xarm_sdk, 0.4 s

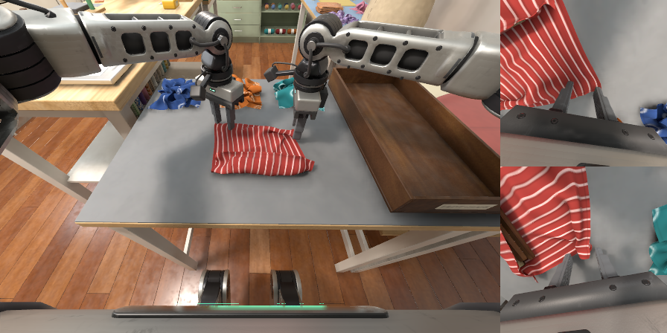R 491 -127 28, 0 -1 -100, 99 -13 0, 43. L 524 74 24, 0 0 -100, 58 82 0, 39. Base. Head 0 53. Camera 114 0 352, 61 0 -80, 0 -100 0
right.set_servo_cartesian([491.1, -126.5, 28.1, 179.7, 0.4, 82.7])
right.set_gripper_position(332)
left.set_servo_cartesian([524.0, 73.6, 23.7, 180.0, -0.3, 144.8])
left.set_gripper_position(299)
base.move(0.0, 0.0, 0.0)
head.move(0.0, 52.7)

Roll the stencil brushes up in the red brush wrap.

right.set_servo_cartesian([491.3, -126.7, 18.0, 179.7, 0.3, 81.9])
left.set_servo_cartesian([523.9, 72.5, 16.0, 180.0, -0.2, 144.9])
